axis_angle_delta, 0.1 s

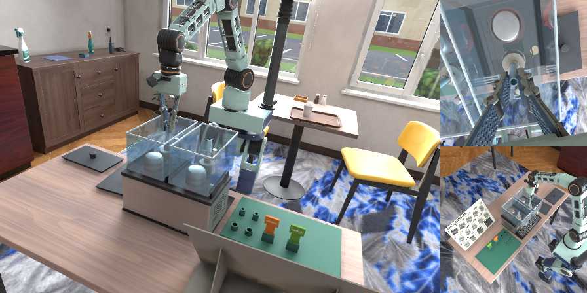R 519 -83 300, 1 0 -100, 7 -100 0, 14. Base. Camera 1327 389 691, -85 -29 -44, -37 92 11

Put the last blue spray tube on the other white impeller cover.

position: 0.0 0.0 -0.8; gripper: 0.0
base: 0.0 0.0 0.0
